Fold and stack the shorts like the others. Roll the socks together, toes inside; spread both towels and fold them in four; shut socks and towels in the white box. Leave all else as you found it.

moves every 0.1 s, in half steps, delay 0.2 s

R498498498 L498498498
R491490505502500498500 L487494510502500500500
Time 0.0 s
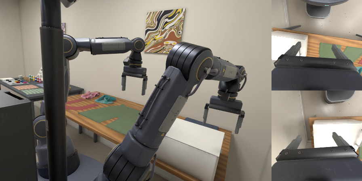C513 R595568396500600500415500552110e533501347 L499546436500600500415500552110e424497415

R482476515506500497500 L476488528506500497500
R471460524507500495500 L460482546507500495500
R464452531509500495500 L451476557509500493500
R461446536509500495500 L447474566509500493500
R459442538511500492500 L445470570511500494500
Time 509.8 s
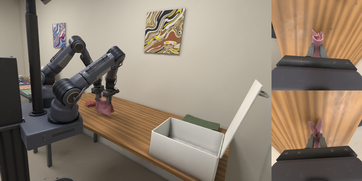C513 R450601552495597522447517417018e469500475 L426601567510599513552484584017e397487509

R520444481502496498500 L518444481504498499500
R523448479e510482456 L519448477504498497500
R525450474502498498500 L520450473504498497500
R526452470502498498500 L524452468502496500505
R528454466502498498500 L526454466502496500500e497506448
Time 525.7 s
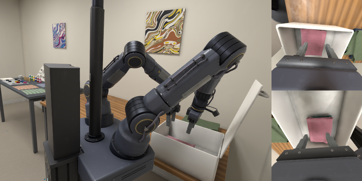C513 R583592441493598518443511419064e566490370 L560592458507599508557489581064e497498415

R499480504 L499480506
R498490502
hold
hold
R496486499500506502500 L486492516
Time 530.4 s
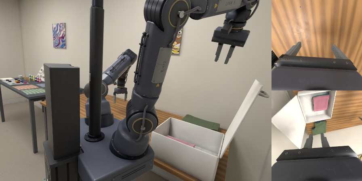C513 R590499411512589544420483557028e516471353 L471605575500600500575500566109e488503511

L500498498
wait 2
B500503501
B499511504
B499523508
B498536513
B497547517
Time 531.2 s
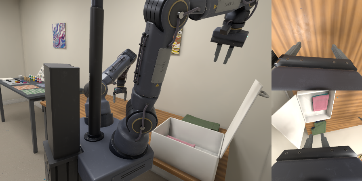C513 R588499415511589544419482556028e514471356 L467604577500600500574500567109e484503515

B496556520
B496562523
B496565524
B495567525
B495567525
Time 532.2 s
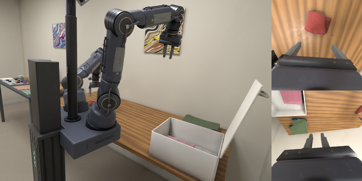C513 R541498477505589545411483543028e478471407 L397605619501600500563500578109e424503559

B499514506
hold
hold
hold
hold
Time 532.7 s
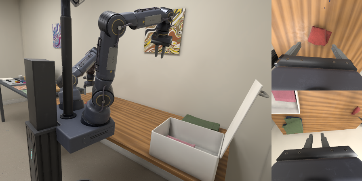C513 R536499483504589545411483541028e473471413 L389605623500600500562500579109e416503563

hold
hold
hold
L500510498
L500522498500502500500
L500532500500504500500
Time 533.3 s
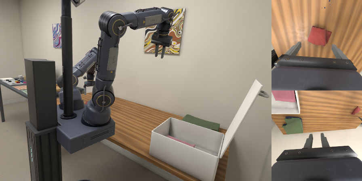C513 R535499484504589545410483541028e473471413 L388605623500600500562500579109e416503564

L502536502500504500500
L502542500500504500500
L502546500500504500500
L500548500500504500500
L502548502502504500500
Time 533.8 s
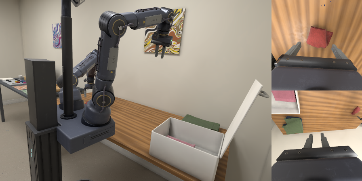C513 R535499484504589545410483541028e473471413 L389615623500600500564500577109e416509568

L502546502502506500500
L502544500
L500542500500504500500
L500540500500504500500
L502534502500504500500
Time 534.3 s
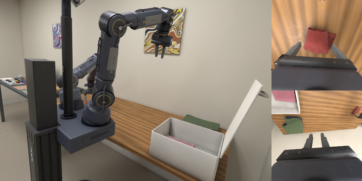C513 R535499484504589545410483541028e473471413 L390627624500600500567500574109e416517572

L502526502
L502514500
hold
hold
hold
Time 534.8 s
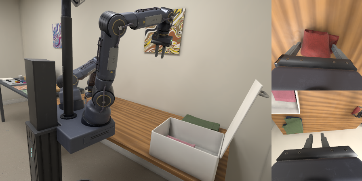C513 R535499484504589545410483541028e473471413 L390634624500600500569500573109e416522574

hold
L500502502
L503506504
hold
hold
hold
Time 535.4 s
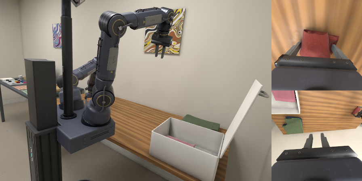C513 R535499484504589545410483541028e473471413 L391635625500600500569500573109e417523574

hold
hold
hold
hold
L500502498
L500504498
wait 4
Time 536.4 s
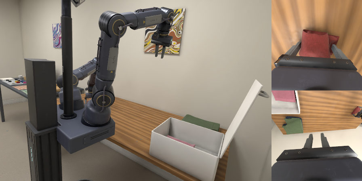C513 R535499484504589545410483541028e473471413 L391636625500600500569500573109e417523575

L498502498
L498504498
hold
L500502498
hold
hold
L500500498500500500497
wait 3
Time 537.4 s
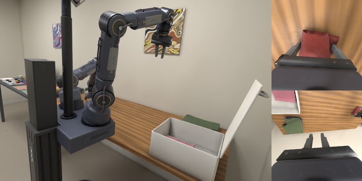C513 R535499484504589545410483541028e473471413 L391636625501600500569499573109e416523575

L498500498498500502497
hold
L500500498500500500497
hold
hold
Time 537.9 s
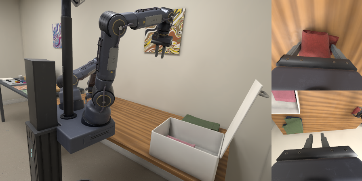C513 R535499484504589545410483541028e473471413 L391636625500600500569500573100e417523575

L498500498
L498500498498500500497
hold
L500500498500500502497
hold
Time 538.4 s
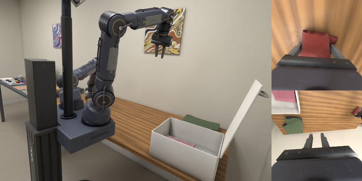C513 R535499484504589545410483541028e473471413 L391636625501600500569500573097e416523575

hold
hold
L498500498500500500497
hold
L500500498498500500497
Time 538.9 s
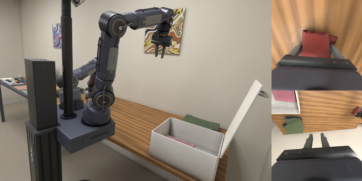C513 R535499484504589545410483541028e473471413 L391636625500600501569500573092e417523575

hold
L500500498500500500497
hold
hold
hold
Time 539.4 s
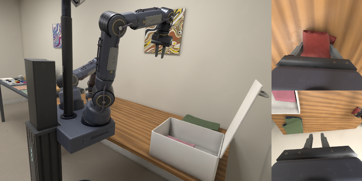C513 R535499484504589545410483541028e473471413 L391636625500600501568499573086e417523575

L498500498498502500497
hold
L500500498500500500497
L500500498
L500500498500500500497
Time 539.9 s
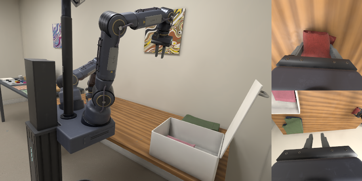C513 R535499484504589545410483541028e473471413 L391636625500600500569500572081e417523575

hold
L498500498500500500497
hold
L500500498500500500497
L500500500
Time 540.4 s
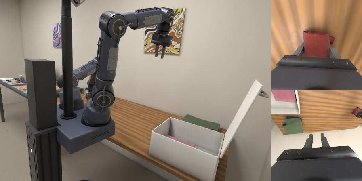C513 R535499484504589545410483541028e473471413 L391636625500600501569499572075e416523575

L500500500498500500497
hold
hold
hold
L498500498500500502497
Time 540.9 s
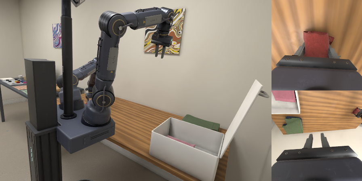C513 R535499484504589545410483541028e473471413 L391636625501600500569500572070e416524575

hold
L500500498500500500497
hold
L498500498500500500497
hold
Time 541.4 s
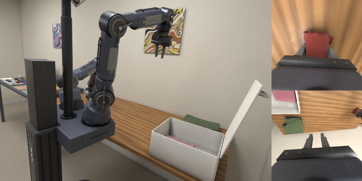C513 R535499484504589545410483541028e473471413 L391636625500600500569500572065e417524575

L500500498500500500497
hold
L500500498500500500497
hold
hold
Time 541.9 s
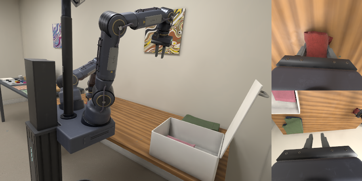C513 R535499484504589545410483541028e473471413 L391636625500600500569500572057e417523575

hold
L500500498500500500497
hold
L500500498500500500497
hold
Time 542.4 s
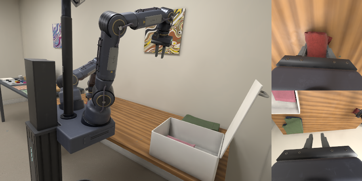C513 R535499484504589545410483541028e473471413 L391636625500600500569499572054e417523575

L498500498500500500497
hold
hold
hold
L500500498498500500497
hold
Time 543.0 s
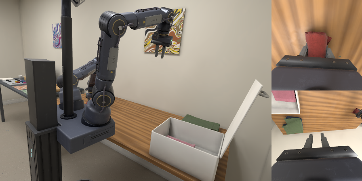C513 R535499484504589545410483541028e473471413 L391636625500600501569499572049e417523575

L500500500500500500497
hold
L498500498500500500497
hold
hold
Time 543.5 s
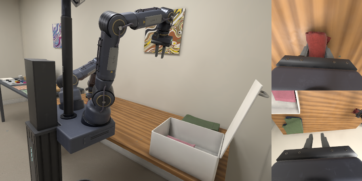C513 R535499484504589545410483541028e473471413 L391636625500600500569500572042e417524575

hold
L500500498500500502497
hold
L500500498500500500497
hold
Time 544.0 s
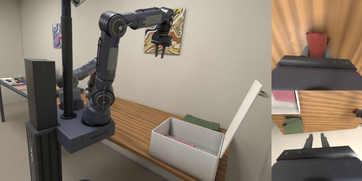C513 R535499484504589545410483541028e473471413 L391636625500600500569500572040e417524575

L500500498500500500497
hold
L500500498500500500497
hold
hold
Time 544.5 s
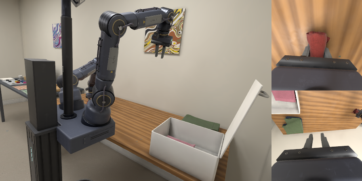C513 R535499484504589545410483541028e473471413 L391636625500600500569500572035e417524575

hold
L498500498500500500497
hold
L500498500500500500497
hold
L500500498500500500497
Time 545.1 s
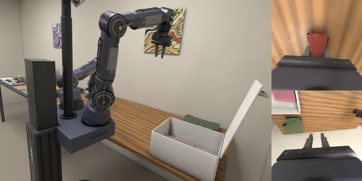C513 R535499484504589545410483541028e473471413 L391636625500600500569500572032e417523575

hold
L498500498500500500497
hold
L500500498500500500497
hold
L500500498500500500497
hold
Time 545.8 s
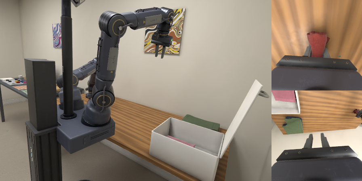C513 R535499484504589545410483541028e473471413 L391636625500600500569500572028e417523575

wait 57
L498480498500498500500
L500458498
L500444500500498500500
L502440500500498500500
L502438498500496500500
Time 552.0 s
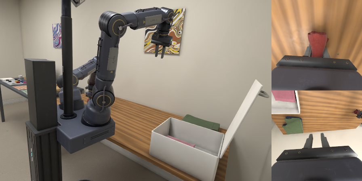C513 R535499484504589545410483541028e473471413 L391630625500600500568500573028e417519572

L503436495500496500500e499458478
L505434495500496500500
L511432490500496500500
L524430481500496500500
L536428471500496500500
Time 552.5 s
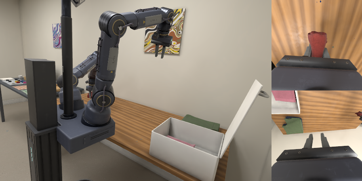C513 R535498484504589545410483541028e473471413 L393613624500600500566500575028e418508566

L547430463500496500500
L553434458498496500500
L556446456498496500500
L558460456500496500500
L562468453500496500500
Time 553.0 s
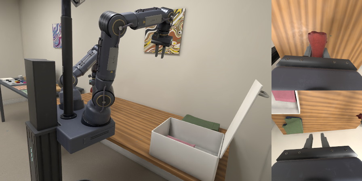C513 R535499484504589545410483541028e473471413 L405596615500600500563500578028e424496552

L566472450500496500500
L571476448500494500500
L575478443500494500500
L579478441498494500500e527484436
L582480438
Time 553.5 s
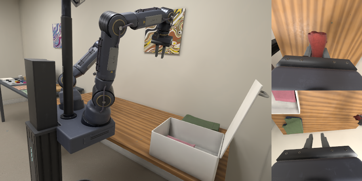C513 R535499484504589545410483541028e473471413 L423589602500600501560499580028e432490535

L584484438500496500500
L584486436500494500500
L586486436500494498500
L588488435500496498500
L584490436500496500500
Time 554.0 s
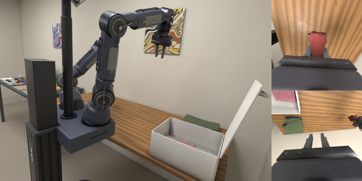C513 R535499484504589545410483541028e473471413 L445585586500600501556500583028e440489517

L584492436500494500500
L582494436
L578494439498496498500
L576496439498494498500
L573496441
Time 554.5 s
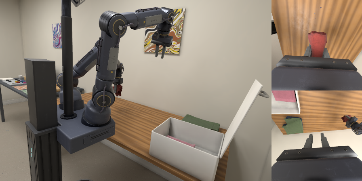C513 R535499484503589545410483541028e473471413 L467583569500600500553500585028e445492501

L571496442500496500500
L571496442500496500500
L569498444500494500500
L565498446
L563496447500496498500
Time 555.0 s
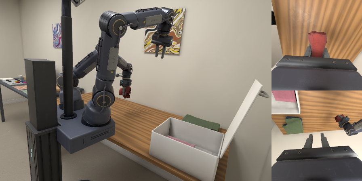C513 R535499483503589545410483541028e473471413 L486583554499600500549500587028e449497490

L560496449500496498500
L560498449500496498500
L554498452500496500500
L552498454500496500500
L551498457500496498500
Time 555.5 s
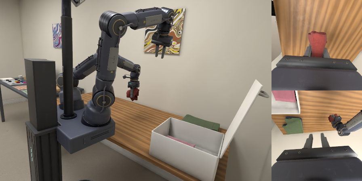C513 R535499484503589545410483541028e473471413 L502582541500600501546500589028e452503483

L545498459500496498500
L541498462
L538498466500498500500
L532498471
L518498483
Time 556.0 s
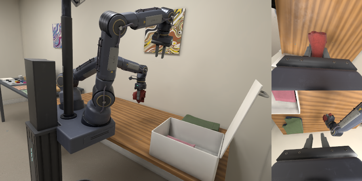C513 R535499483503589545410483541028e473471413 L514582530500600501543500590028e455508481

hold
L498498498498498498500
hold
hold
hold
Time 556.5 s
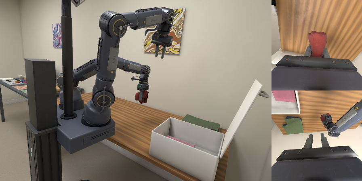C513 R535499484503589545410483541028e473471413 L517582528500600500542500591028e456509481

hold
L496500501
L494500501
hold
hold
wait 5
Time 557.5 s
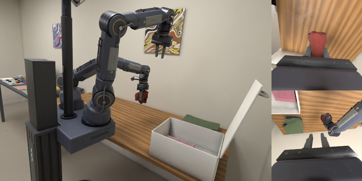C513 R535499484503589545410483541028e473471413 L517582528500600500542500591028e456509481

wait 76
B500499500
B500497499
L498498500 B500495499
B501494499
B501493499
B501492498
B501491497
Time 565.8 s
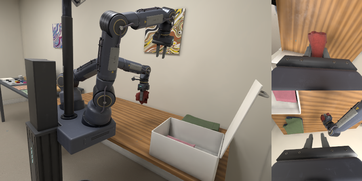C513 R537499482504589545411483541028e475471411 L519582526500600500543500590028e458509479

B501490497
B501490498
B501490498
B501489497
B500489497
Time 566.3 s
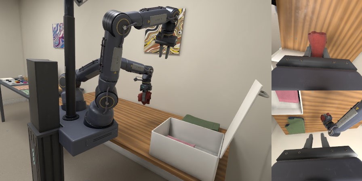C513 R541499478504589545411483542028e479471408 L523582523500600500543500590028e462509476

B500490498
B501490498
B501491498
B501492498
B501494498
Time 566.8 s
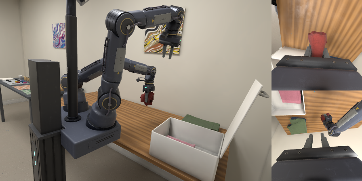C513 R545499474504589545411483543028e483471404 L528582519500600500544500590028e466509472

B501494498
hold
B500498500
hold
B500498500
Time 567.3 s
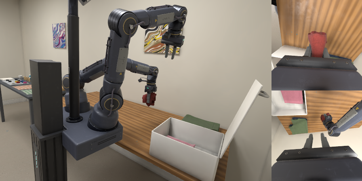C513 R548499471505589545412483543028e484471402 L531582516500600500545500589028e468509471

hold
B500497499
B500495498
B501494498
B501493498
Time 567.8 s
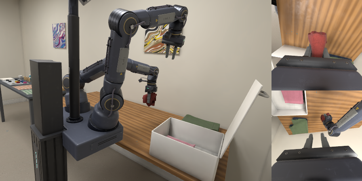C513 R549499471505589545412483544028e485471401 L532582516500600500545500589028e470509470

B501492498
B500491498
B501491498
B501490498
B501489498
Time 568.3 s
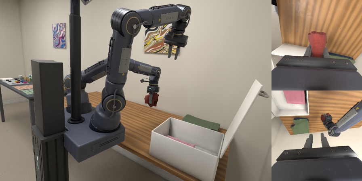C513 R552499467505589545412483544028e488471398 L535582512500600500545500589028e473509467

B501489497
B501489497
B501489497
B501489498
B501490498
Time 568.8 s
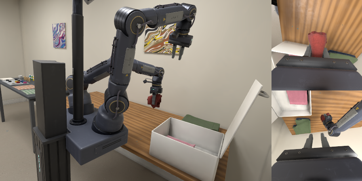C513 R557499463505589545412483545028e492471394 L540582508500600500546500589028e478509463

B501491498
B500491497
B500492498
B501493498
B501494499
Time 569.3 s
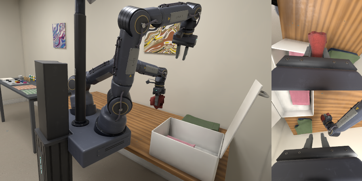C513 R561499458506589545413483546028e496471391 L545582504500600500547500588028e482509459

B500495499
B500496499
hold
hold
B500499500
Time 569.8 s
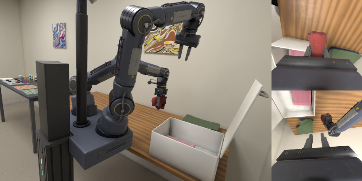C513 R563499456506589545413483546028e497471389 L547582501500600500547500588028e484509458

B500498500
B500497499
B500496499
B501494499
B501493498
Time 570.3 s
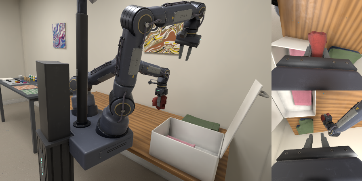C513 R564499455506589545413483546028e498471388 L548582501500600500548500588028e484509457

B501492498
B501491498
B501491498
B501490497
B501490497
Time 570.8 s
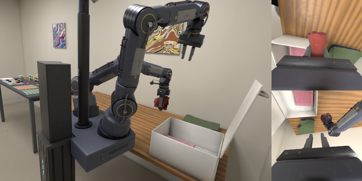C513 R567499452506589545413483547028e501471385 L552582498500600500548500588028e488509454

B501489497
B501489498
B501489498
B501489497
B500490497
